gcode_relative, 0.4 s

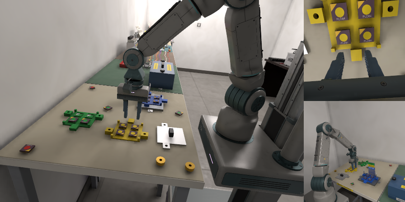R 486 53 41, 0 1 -100, 100 -1 0, 38. Camera 402 645 393, 2 -90 -43, -99 -7 10

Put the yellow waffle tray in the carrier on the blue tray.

G91 G1 X2.9 Y-4.9 Z-4.2 A-0.4 B0.1 C0.0 S38.2
